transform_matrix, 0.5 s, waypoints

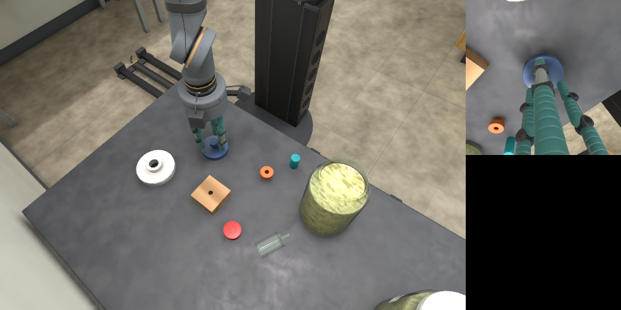R 496 153 44, 0 0 -100, -1 -100 0, 45. Camera 772 501 675, -37 -37 -85, -64 77 -6
matrix: 1.000 -0.006 0.001 0.496 -0.006 -1.000 0.002 0.153 0.001 -0.002 -1.000 0.044; gripper: 0.045

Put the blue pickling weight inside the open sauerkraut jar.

matrix: 1.000 -0.005 0.004 0.496 -0.005 -1.000 0.004 0.153 0.004 -0.004 -1.000 0.031
